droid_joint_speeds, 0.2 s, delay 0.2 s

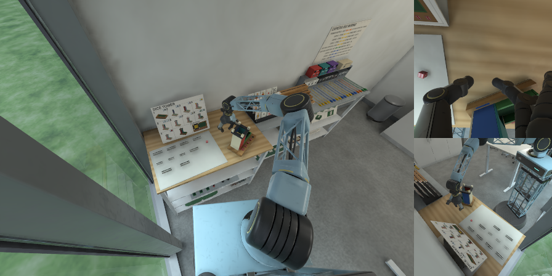R joints 34 85 56 77 103 -57 -70, 845 -41 79, 3 -1 -100, 31 -95 2, 39, tips 0 -32 176, 30 124 157, 0 30 178, -30 120 161. Torso joints 755. Camera 14 196 1078, 60 -6 -80, -10 -100 0

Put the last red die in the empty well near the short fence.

[-0.30, -0.05, -0.08, 0.19, -0.03, -0.01, 0.92, 0.74, 0.000, 0.000, 0.000, 0.000, 0.000, 0.000, 0.000, 0.000, 0.000, 0.000, -0.005, 0.004, 0.000]
